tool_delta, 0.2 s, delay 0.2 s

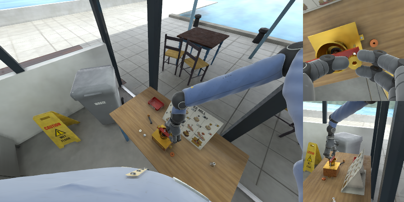R 136 761 310, -1 100 0, 41 1 -91, 12, tips 0 -19 158, 15 15 160, -15 15 159. Camera 957, 0 77 64, 100 0 0

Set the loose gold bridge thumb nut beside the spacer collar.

R473461454500500532489t500505498i500495498m500495498
